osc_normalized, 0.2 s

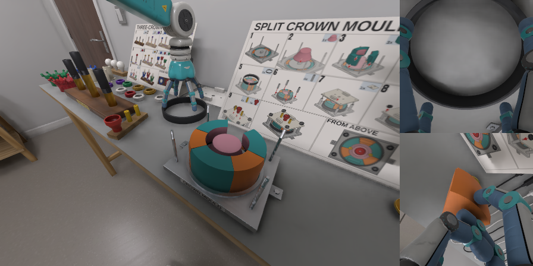R 353 -292 163, 0 -1 -100, -31 -95 1, 0, tips 0 22 82, 20 0 124, 0 -5 106, -21 0 124. L 585 159 49, 0 0 -100, 68 -73 0, 126, tips 0 73 123, 73 0 123, 0 -73 123, -73 0 123. Base. Head 11 38. Camera 161 17 249, 77 16 -62, 20 -98 0

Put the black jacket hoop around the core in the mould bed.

[0.132, 0.272, -0.009, -0.004, 0.008, -0.038, 1.00, 0.000, 0.000, 0.000, 0.000, 0.000, 0.000, 0.000, 0.000, 0.000, 0.000, 0.000, 0.000, 0.000, 0.000, 0.000, 0.000, 0.000, 0.000, -1.00, 0.000, 0.000, 0.000, 0.000, 0.000, 0.000, 0.000, 0.000, 0.000, 0.000, 0.000, 0.000, 0.000, 0.000, 0.000, 0.000, 0.000]
